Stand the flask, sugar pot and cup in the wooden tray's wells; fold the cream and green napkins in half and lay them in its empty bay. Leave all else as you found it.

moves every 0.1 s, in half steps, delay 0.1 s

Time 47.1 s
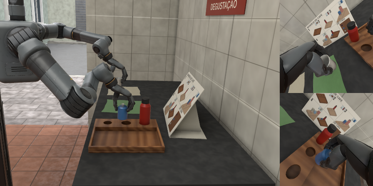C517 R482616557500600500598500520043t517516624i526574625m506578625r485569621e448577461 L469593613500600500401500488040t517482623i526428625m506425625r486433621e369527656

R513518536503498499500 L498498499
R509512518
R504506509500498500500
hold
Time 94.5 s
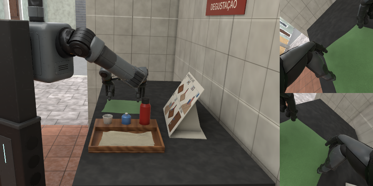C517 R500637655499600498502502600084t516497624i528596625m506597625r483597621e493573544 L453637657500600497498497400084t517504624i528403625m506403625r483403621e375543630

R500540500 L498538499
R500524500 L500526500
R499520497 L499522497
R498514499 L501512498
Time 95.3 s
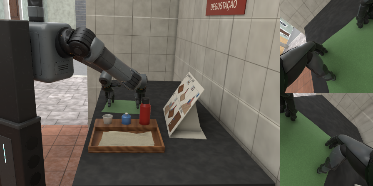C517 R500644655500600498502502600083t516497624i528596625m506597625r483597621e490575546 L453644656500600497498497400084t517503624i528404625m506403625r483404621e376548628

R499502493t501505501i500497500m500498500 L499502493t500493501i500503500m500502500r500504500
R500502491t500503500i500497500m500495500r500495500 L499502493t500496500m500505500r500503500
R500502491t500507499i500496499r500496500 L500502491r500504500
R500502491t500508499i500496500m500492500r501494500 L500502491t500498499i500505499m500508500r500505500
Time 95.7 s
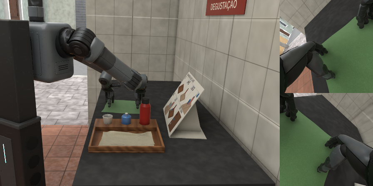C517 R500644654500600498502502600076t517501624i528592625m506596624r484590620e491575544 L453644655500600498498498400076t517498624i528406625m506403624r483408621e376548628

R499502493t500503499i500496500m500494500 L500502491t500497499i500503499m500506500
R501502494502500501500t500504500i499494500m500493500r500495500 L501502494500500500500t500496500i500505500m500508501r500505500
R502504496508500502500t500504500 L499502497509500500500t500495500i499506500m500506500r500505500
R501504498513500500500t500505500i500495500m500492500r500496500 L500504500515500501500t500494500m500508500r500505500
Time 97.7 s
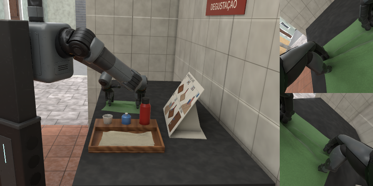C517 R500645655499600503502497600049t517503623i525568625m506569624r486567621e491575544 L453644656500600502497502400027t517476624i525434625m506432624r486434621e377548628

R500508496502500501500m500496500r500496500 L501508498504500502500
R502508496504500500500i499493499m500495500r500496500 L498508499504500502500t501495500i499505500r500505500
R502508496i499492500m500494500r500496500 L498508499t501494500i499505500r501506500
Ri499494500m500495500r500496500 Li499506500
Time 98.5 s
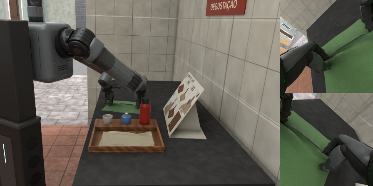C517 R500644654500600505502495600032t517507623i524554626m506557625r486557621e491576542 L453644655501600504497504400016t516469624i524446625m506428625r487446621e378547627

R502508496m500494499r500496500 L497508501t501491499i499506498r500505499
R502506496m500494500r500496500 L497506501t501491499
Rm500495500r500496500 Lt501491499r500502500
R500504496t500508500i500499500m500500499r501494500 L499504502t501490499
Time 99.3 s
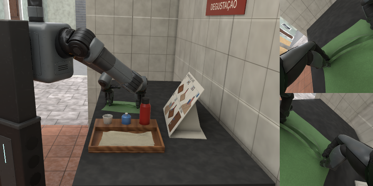C517 R500644652499600504503496600006t517522623i523542622m506548623r487547621e492576540 L453644654500600504497504400007t516462625i524448625m506428625r487451621e378547627

Lt503478492i499512496m500506499
Rt501512498
Rt501513497m500498499
Li499513495m500501500r500501500
R499500502 L499500502t504480493
R499494502 L499494502
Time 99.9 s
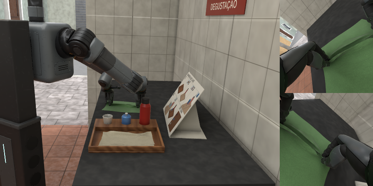C517 R500645653499600505502495600000t517527623i523543622m506545623r487547621e492576540 L453644654500600504497504400001t514459624i524448625m506435624r487447621e378547627

R501480503498500499500 L499482502m500501500
R501464503496500500500 L500464500498500499500
R499450502 L500450500496500500500t505480493
R498442499497500501500 L499442502496500500500
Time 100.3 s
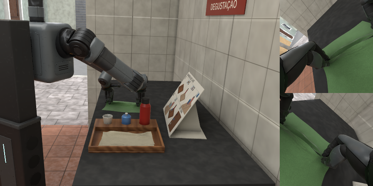C517 R500641653499600503502497600000t517528623i523543622m506545623r487547621e493575540 L453640654500600504497504400000t514458624i524448625m506435624r487447621e377544629

R501446498496500500500 L500446500496500500500i499514495r500501500
R500458500 L500458500
R501474503497500501500 L500474500497500501500
R499488502
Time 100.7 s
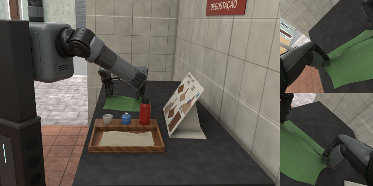C517 R500629653499600501503499600000t517528623i523543622m506545623r487547621e496571539 L453628654500600501497501400000t514457624i524447626m506436624r487448621e373537632

L500498500
hold
hold
R500482500 L500480500
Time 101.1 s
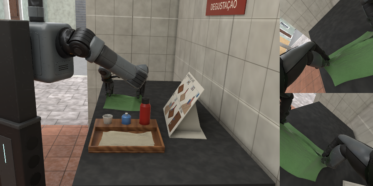C517 R500628653499600500503500600000t517528623i523543622m506545623r487547621e497570539 L453628654500600500497500400000t514457624i524447626m506436624r487448621e373537632

R500460500 L500460500
R500440500 L500442500
R501432498 L498432499e478468511
R501418498 L499418497
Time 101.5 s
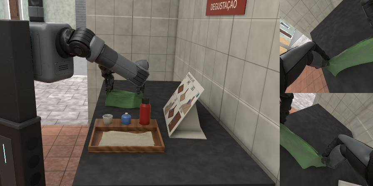C517 R500617653499600501503499600000t517528623i523543622m506545623r487547621e499567539 L453616654500600500497500400000t514457624i524447626m506436624r487448621e371531634

R504406497498498499500 L500408496500502500500
R505406494498494499500 L505404487
R507408490500492500500e521456495 L508408477
R511408488500490500500 L510408472
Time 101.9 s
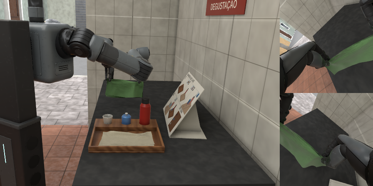C517 R501599652499600500500500600000t517528623i523543622m506545623r487547621e502562538 L453599652501600501496501400000t514457624i524447626m506436624r487448621e368523635

R512410486500490500500 L509410471499498502500
R510412485499490502500 L510412469
R510410485499490502500 L511412470
R512408486500490500500 L510412469500498500500
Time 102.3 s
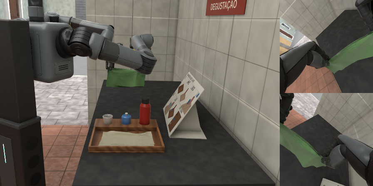C517 R503579649499600500493500600000t517528623i523543622m506545623r487547621e506553537 L455579646500600500497500400000t514457624i524447626m506436624r487448621e368512634

R510410485500490500500 L510410469
R510408485500490500500 L510410469500498500500
R510410485500490500500 L511412470
R508424489500490500500 L509424473
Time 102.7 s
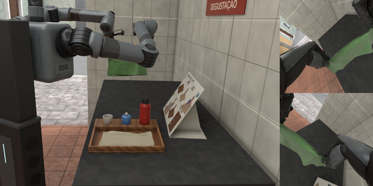C517 R506557645499600501484499599000t517528623i523543622m506545623r487547621e509543538 L458557638501600501498501400000t514457624i524447626m506436624r487448621e369501630

R506440492500492500500 L507440479
R505466496 L504466488
hold
hold
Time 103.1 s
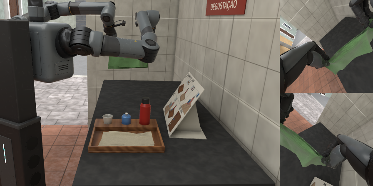C517 R506549644499600501481499598000t517528623i523543622m506545623r487547621e509539540 L459549635500600501499501400000t514457624i524447626m506436624r487448621e370498628

hold
R500500500
hold
hold
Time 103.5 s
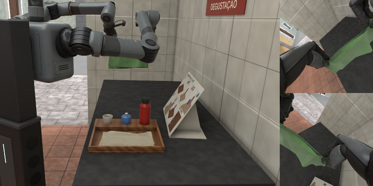C517 R506549644499600501481499598000t517528623i523543622m506545623r487547621e509539540 L459549635500600500498500400000t514457624i524447626m506436624r487448621e370498628

hold
hold
hold
B498500497
B491500488
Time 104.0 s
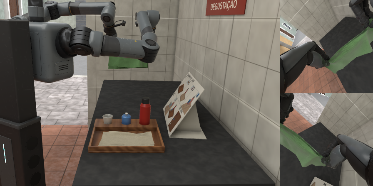C517 R506549644499600501481499598000t517528623i523543622m506545623r487547621e509539540 L459549635500600500498500400000t514457624i524447626m506436624r487448621e370498628

B482500473
R500496491 L500496491 B471501457
R501494485 B462502444
R502494483 L500494482 B456503436
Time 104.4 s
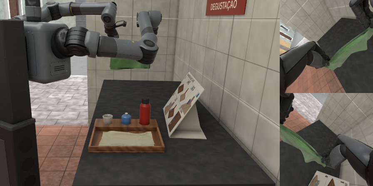C517 R511550630499600500488500599000t517528623i523543622m506545623r487547621e506539525 L463550625500600500492500400000t514457624i524447626m506436624r487448621e374498622

R499494488 B452503431
B449503429
B449503429
B451503431
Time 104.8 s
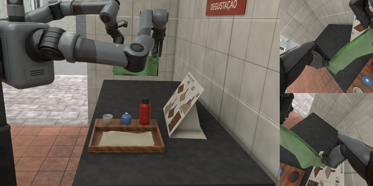C517 R520549575499600501511499599000t517528623i523543622m506545623r487547621e488539470 L472549581500600500469500405000t514457624i524447626m506436624r487448621e386498598

B456503437
B463502447
R502502505 B471502459
B479501473
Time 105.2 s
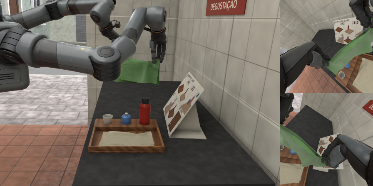C517 R518549536500600502528499596000t517528623i523543622m506545623r487547621e473539443 L471549550501600501453501412000t513457624i524447626m506436624r487448621e390498585

R502504513 L502504513 B490501488
R501502512 L501502512
hold
hold
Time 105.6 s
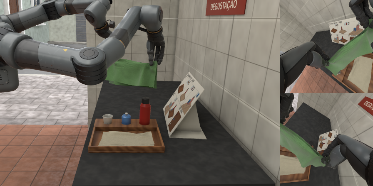C517 R515549526500600501532499595000t517528623i523543622m506545623r487547621e466539434 L470549542501600501449501414000t513457624i524447626m506436624r487448621e390498580

hold
L497496494500500500500
hold
hold
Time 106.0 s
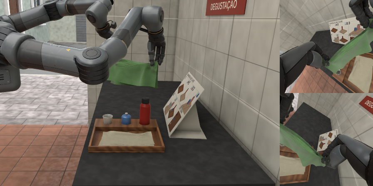C517 R516549526500600501532499595000t517528623i523543622m506545623r487547621e466539435 L470549542500600500449500414000t513457624i524447626m506436624r487448621e390498580

hold
hold
B500500500
hold
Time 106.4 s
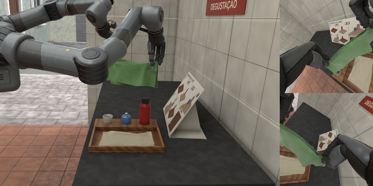C517 R516549527500600501532499595000t517528623i523543622m506545623r487547621e466539435 L470549542500600500449500414000t513457624i524447626m506436624r487448621e390498580

hold
hold
hold
hold
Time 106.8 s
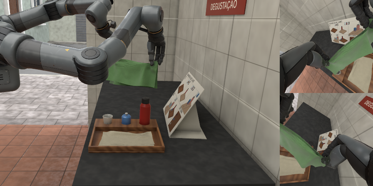C517 R516549526500600501532499595000t517528623i523543622m506545623r487547621e466539435 L470549542500600500449500414000t513457624i524447626m506436624r487448621e390498580

hold
hold
hold
hold
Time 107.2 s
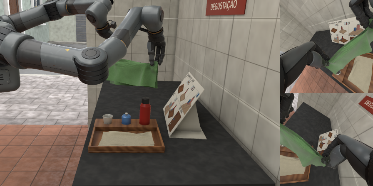C517 R516549526500600501532499595000t517528623i523543622m506545623r487547621e466539435 L470549542500600500449500414000t513457624i524447626m506436624r487448621e390498580

hold
hold
hold
hold
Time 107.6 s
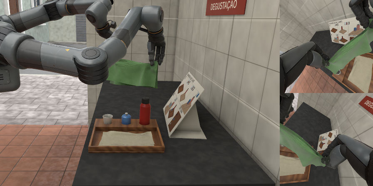C517 R516549526500600501532499595000t517528623i523543622m506545623r487547621e466539435 L470549542500600500449500414000t513457624i524447626m506436624r487448621e390498580

R500524491500494500500 L498524483500498500500
R499550484500488500500 L494550463500496500500
R500570475500486500500 L495570450500494500500
R501576471500484500500 L496576444500492500500
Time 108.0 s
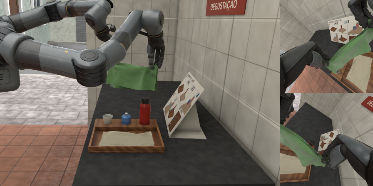C517 R516556524500600501527499596000t517528623i523543622m506545623r487547621e465543431 L469556537500600500451500413000t513457624i524447626m506436624r487448621e394501577

R499578472502482501500 L495578441500490500500
R498578474502482501500 L492580442500490500500
R498578474500482500500 L493578444500490500500
R496580473500482500500 L494578443500490500500
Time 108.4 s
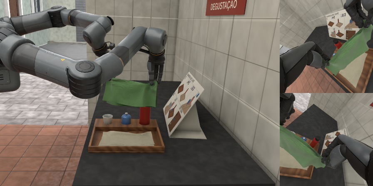C517 R516571519500600501516499599000t517528623i523543622m506545623r487547621e462549427 L468571526500600500456500410000t513457624i524447626m506436624r487448621e400507570

R496580473500484500500 L497580442500490500500
R496578473500484500500 L497580442500492500500
R496580473500482500500 L497580442500492500500
R495578475500484500500 L497578446500492500500
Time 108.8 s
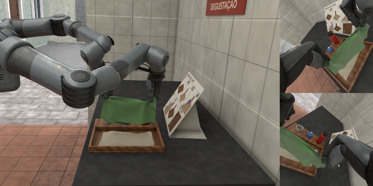C517 R515591512500600501501499600000t517528623i523543622m506545623r487547621e458556422 L467591512500600500464500407000t513457624i524447626m506436624r487448621e407519555

R496576482500488500500 L498576461
R498570490500492500500 L498570478
R497564505e495518509 L497564501e500544496
R496558520e500516518 L497558519e496550516
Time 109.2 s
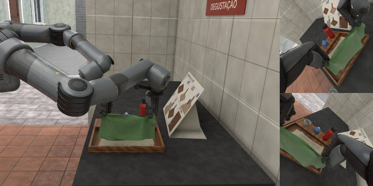C517 R514605509499600501493499600000t517528623i523543622m506545623r487547621e456560422 L467605505499600500466500406000t513457624i524447626m506436624r487448621e408527547

R496546538 L496548538e491544534
R495538552 L494538551e489530542
R494536555 L494536554e489520542
R494538551 L494538551e489522537
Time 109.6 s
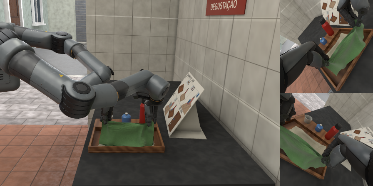C517 R514616516499600501493499600000t517528623i523543622m506545623r487547621e456564429 L466616512500600500466500406000t513457624i524447626m506436624r487448621e407536553

R495540547498500499500 L495542547498500499500e488526536
R496540546496500498500 L496542546496500498500
R495540545492500498500 L496542543492500498500
R496542543488500498500 L496542543489500499500
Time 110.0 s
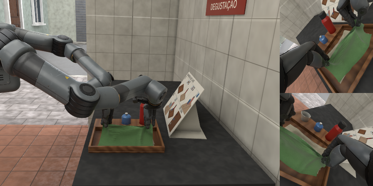C517 R513625527499600500493500600000t517528623i523543622m506545623r487547621e457568439 L466625522500600499466499406000t513457624i524447626m506436624r487448621e404541561

R497542539486500497500 L496542538485500499500
R498540535481500497500 L496542534480500499500
R498538530481500497500 L495538531480500499500
R498532526483500498500 L495532527483500498500
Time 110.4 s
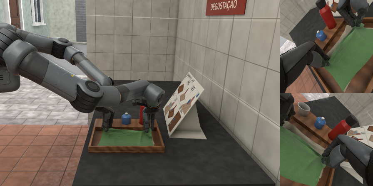C517 R512635536500599486493514599000t517528623i523543622m506545623r487547621e458568456 L465636531501599486466487407000t513457624i524447626m506436624r487448621e399546572

R497518514490500497500 L499520515490500497500
L500506504
L499500497500500500500
hold
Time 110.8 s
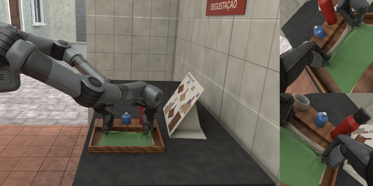C517 R512639539501598480493520598000t517528623i523543622m506545623r487547621e457567461 L465639534502598479466481408000t513457624i524447626m506436624r487448621e397547575

hold
hold
R501500503 L501500503
hold
